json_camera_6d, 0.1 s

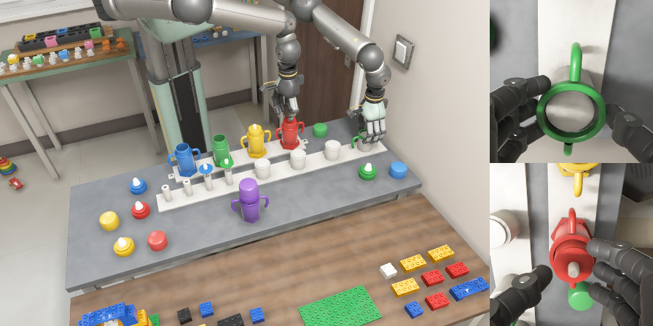R 146 -176 1308, 6 72 69, -40 -62 67, 35, tips 0 -26 145, 23 22 146, 0 27 147, -23 22 147. L 430 -103 1332, 7 73 68, -29 -64 71, 55, tips 0 37 145, 23 -26 146, 0 -36 147, -23 -29 146. Base. Camera 933, -7 -73 -68
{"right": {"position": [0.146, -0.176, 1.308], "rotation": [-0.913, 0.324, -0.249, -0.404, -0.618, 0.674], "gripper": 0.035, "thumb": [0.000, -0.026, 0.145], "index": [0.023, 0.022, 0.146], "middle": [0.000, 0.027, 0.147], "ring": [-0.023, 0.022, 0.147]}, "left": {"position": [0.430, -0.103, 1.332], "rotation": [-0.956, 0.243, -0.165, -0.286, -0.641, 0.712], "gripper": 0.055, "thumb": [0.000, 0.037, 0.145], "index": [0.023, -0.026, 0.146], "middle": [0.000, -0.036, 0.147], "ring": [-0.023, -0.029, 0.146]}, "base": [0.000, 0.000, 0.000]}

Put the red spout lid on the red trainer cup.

{"right": {"position": [0.102, -0.171, 1.279], "rotation": [-0.906, 0.333, -0.262, -0.419, -0.613, 0.669], "gripper": 0.057, "thumb": [0.000, -0.038, 0.145], "index": [0.023, 0.035, 0.146], "middle": [0.000, 0.039, 0.147], "ring": [-0.023, 0.035, 0.147]}, "left": {"position": [0.430, -0.103, 1.331], "rotation": [-0.956, 0.244, -0.164, -0.286, -0.641, 0.712], "gripper": 0.039, "thumb": [0.000, -0.010, 0.123], "index": [0.023, -0.005, 0.139], "middle": [0.000, -0.005, 0.138], "ring": [-0.023, -0.004, 0.138]}, "base": [0.000, 0.000, 0.000]}
